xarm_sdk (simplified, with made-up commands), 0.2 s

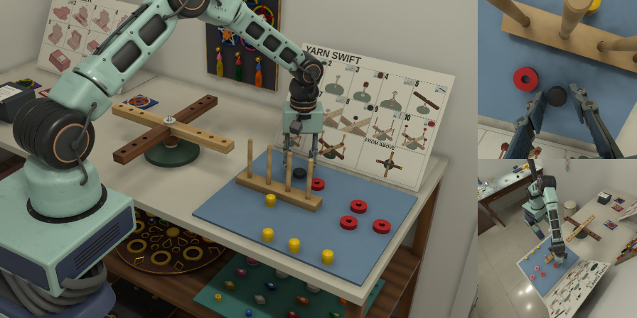R 567 -248 814, 0 -1 -100, -48 87 -1, 43. Base. Camera -554 -721 1610, 73 43 -54, 50 -86 0
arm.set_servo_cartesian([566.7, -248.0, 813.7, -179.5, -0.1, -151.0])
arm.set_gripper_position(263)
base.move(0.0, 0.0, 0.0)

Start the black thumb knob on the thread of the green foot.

arm.set_servo_cartesian([566.7, -248.1, 814.0, -179.4, -0.1, -151.1])
arm.set_gripper_position(171)
base.move(-0.1, 0.1, 0.0)
